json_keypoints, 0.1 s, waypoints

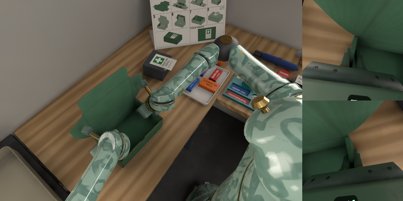R 567 -115 31, 53 -4 -85, -8 -100 0, 9. L 585 106 38, 53 -3 -84, -8 -100 -1, 15. Base. Camera 261 198 724, 36 -44 -82, -80 -60 -2
{"right": {"points": [503.6, -110.2, 133.0, 567.9, -100.4, 31.1, 565.7, -129.5, 31.0]}, "left": {"points": [521.0, 110.2, 139.4, 583.7, 88.6, 37.8, 586.4, 124.0, 38.2]}, "base": [0.0, 0.0, 0.000]}

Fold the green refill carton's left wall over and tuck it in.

{"right": {"points": [502.1, -111.3, 126.8, 568.9, -105.3, 26.8, 567.5, -125.3, 26.7]}, "left": {"points": [521.4, 112.2, 137.7, 585.3, 95.4, 36.6, 587.4, 122.7, 37.1]}, "base": [0.0, 0.2, 0.001]}
